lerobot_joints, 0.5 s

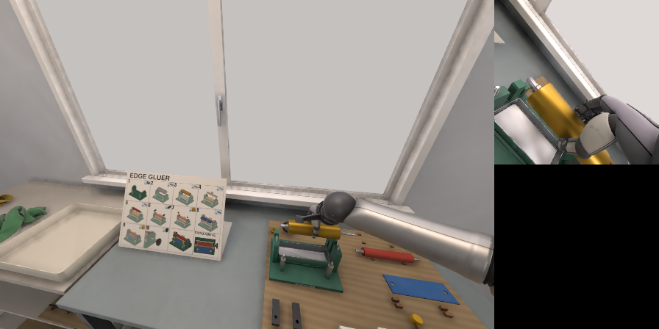R joints 130 44 53 101 -97 -55 59, 570 -138 938, 2 0 -100, 100 0 2, 37, tips 13 13 105, 18 63 106, 3 63 105, -10 63 103. Torso joints 660. Base. Head 9 26. Camera 143 13 1365, 89 14 -44, 15 -99 0
{"j1.pos": 130.1, "j2.pos": 44.1, "j3.pos": 52.6, "j4.pos": 101.4, "j5.pos": -96.5, "j6.pos": -54.6, "j7.pos": 59.0, "grip.pos": 47, "thumb_x.pos": 13.0, "thumb_y.pos": 12.7, "thumb_z.pos": 104.7, "index_x.pos": 18.3, "index_y.pos": 62.6, "index_z.pos": 105.6, "middle_x.pos": 3.4, "middle_y.pos": 62.9, "middle_z.pos": 105.3, "ring_x.pos": -10.0, "ring_y.pos": 63.1, "ring_z.pos": 102.7, "t1.pos": 659.9, "forward.pos": 0.0, "left.pos": 0.0, "turn_left.pos": 0.0, "pan.pos": 8.9, "tilt.pos": 25.7}

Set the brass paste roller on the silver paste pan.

{"j1.pos": 129.1, "j2.pos": 42.1, "j3.pos": 52.9, "j4.pos": 103.3, "j5.pos": -97.5, "j6.pos": -54.7, "j7.pos": 62.9, "grip.pos": 28, "thumb_x.pos": 14.6, "thumb_y.pos": 48.2, "thumb_z.pos": 92.6, "index_x.pos": 16.5, "index_y.pos": 42.3, "index_z.pos": 99.3, "middle_x.pos": 3.2, "middle_y.pos": 51.8, "middle_z.pos": 101.9, "ring_x.pos": -10.6, "ring_y.pos": 56.8, "ring_z.pos": 101.3, "t1.pos": 659.3, "forward.pos": -0.1, "left.pos": -0.2, "turn_left.pos": 0.0, "pan.pos": 8.9, "tilt.pos": 25.7}
